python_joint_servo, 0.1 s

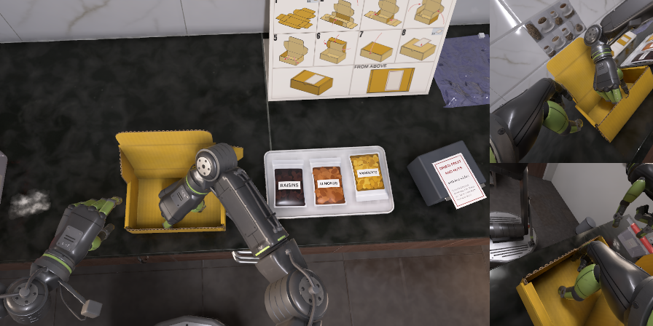R joints 65 7 -62 56 93 -92 -87, 483 16 867, 0 1 -100, -64 77 1, 41, tips 16 8 124, 14 85 126, 6 44 72, -10 40 65, -21 39 59. L joints 91 61 -115 141 -3 -63 97, 445 145 981, 51 -15 -84, -81 24 -54, 30, tips 15 -16 125, 15 -78 126, 7 -44 74, -10 -40 66, -21 -39 59. Torso joints 419. Base. Camera 296 -143 1842, 33 4 -94, 14 -99 1
right.servo_j([1.128, 0.114, -1.077, 0.969, 1.620, -1.614, -1.513])
right.gripper.move(0.041)
right.move_thumb(0.016, 0.008, 0.124)
right.move_index(0.014, 0.085, 0.126)
right.move_middle(0.006, 0.044, 0.072)
right.move_ring(-0.010, 0.040, 0.065)
right.move_little(-0.021, 0.039, 0.059)
left.servo_j([1.588, 1.070, -2.001, 2.467, -0.053, -1.095, 1.688])
left.gripper.move(0.030)
left.move_thumb(0.015, -0.016, 0.125)
left.move_index(0.015, -0.078, 0.126)
left.move_middle(0.007, -0.044, 0.074)
left.move_ring(-0.010, -0.040, 0.066)
left.move_little(-0.021, -0.039, 0.059)
torso.move(0.419)
base.move(0.000, 0.000, 0.000)

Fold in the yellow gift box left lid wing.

right.servo_j([1.114, 0.114, -1.093, 0.972, 1.600, -1.599, -1.523])
right.gripper.move(0.043)
right.move_thumb(0.015, 0.007, 0.124)
right.move_index(0.015, 0.086, 0.125)
right.move_middle(0.006, 0.044, 0.073)
left.servo_j([1.589, 1.069, -2.000, 2.465, -0.050, -1.093, 1.688])
left.move_ring(-0.010, -0.040, 0.065)
